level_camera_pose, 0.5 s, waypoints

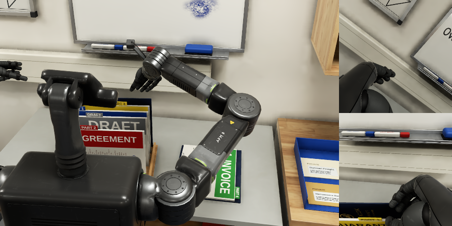R -126 636 1279, -57 80 17, 33 3 94, 15, tips 15 32 124, 21 62 125, 4 62 125, -13 63 122, -27 65 109. L -509 572 1264, 85 30 43, 44 1 -90, 96, tips 15 12 123, 21 -106 124, 4 -106 125, -13 -107 122, -28 -104 102. Base. Camera 1823, 0 50 86, 100 1 0
R468659570443580517533503594015t500500500i500500500m500500500r500500500l500500500 L373643566585530543544501410096t500500500i500500500m500500500r500500500l500500500 B500500500

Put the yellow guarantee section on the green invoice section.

R446670576451585518506483598015i500501500l500501500
